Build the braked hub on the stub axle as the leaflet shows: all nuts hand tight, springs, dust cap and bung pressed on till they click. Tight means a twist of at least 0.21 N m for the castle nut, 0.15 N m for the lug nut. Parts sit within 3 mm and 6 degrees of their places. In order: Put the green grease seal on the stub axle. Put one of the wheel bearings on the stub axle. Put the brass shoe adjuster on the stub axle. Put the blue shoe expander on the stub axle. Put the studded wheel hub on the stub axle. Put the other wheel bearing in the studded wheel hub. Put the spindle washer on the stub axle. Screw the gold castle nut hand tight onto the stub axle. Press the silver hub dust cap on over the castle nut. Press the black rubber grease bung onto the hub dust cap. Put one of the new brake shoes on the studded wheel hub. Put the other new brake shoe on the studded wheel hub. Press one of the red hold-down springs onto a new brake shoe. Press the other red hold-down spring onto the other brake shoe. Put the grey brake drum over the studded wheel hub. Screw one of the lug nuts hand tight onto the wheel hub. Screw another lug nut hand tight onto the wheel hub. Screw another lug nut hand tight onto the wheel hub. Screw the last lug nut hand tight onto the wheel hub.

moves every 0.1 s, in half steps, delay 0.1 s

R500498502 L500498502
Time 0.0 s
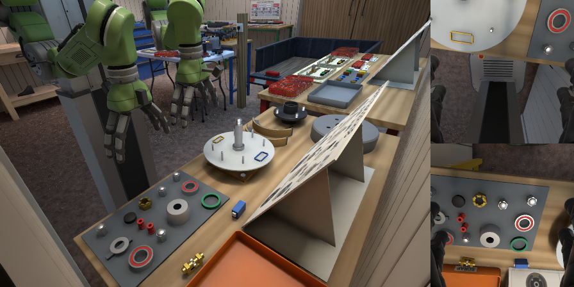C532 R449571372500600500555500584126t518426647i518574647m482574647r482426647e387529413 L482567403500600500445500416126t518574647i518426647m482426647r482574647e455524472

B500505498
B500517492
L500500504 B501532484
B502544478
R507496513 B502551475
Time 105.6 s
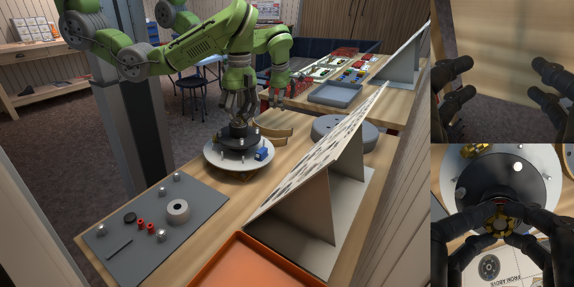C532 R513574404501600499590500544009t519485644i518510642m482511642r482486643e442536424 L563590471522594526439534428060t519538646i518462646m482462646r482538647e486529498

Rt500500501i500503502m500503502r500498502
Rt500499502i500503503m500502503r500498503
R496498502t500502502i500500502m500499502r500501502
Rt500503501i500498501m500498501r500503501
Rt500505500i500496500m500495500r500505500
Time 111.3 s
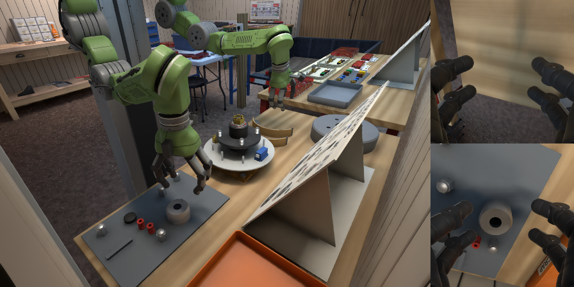C532 R476589354500600501595500469061t519462646i518538647m482538647r482461646e426544410 L563590471522594526439534428060t519538646i518462646m482462646r482538647e486529498

R476540475498508500500
R489520487
R496506498
hold
hold
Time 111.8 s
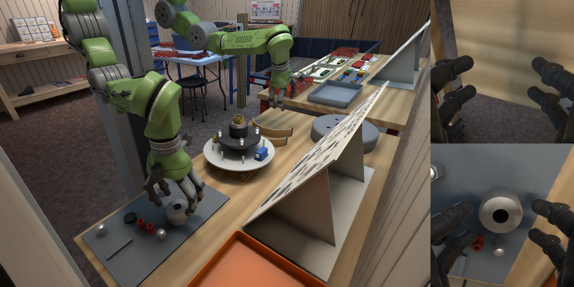C532 R472599348500600500593500463061t519462646i518538647m482538647r482461646e425546408 L563590471522594526439534428060t519538646i518462646m482462646r482538647e486529498

hold
hold
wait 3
R498510502e500512498 Le500508500
R496522502
R496528502
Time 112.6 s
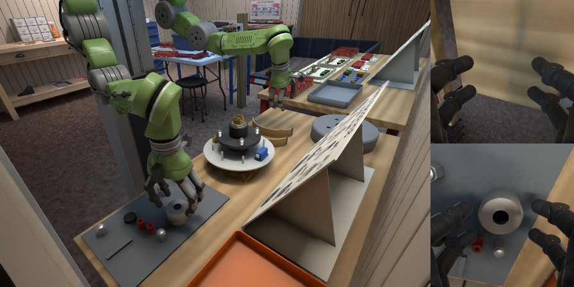C532 R472600348500600500593500463061t519462646i518538647m482538647r482461646e425547409 L563590471522594526439534428060t519538646i518462646m482462646r482538647e486530498

R498524500
R498520502
R498514502
hold
hold
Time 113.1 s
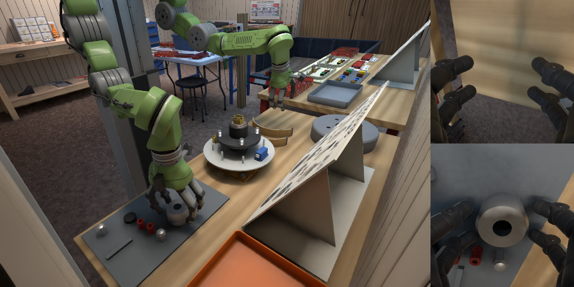C532 R471606348500600500593500463061t519462646i518538647m482538647r482461646e424548409 L563590471522594526439534428060t519538646i518462646m482462646r482538647e486530498

hold
Rt500505500i500494500m500494500r500506500
Rt500511500i500489500m500489500r500511500
Rt500512500i500488500m500488500r500512500
Rt500507499i500490498m500490498r500510498
Rt500516495i500477492m500476492r500523492
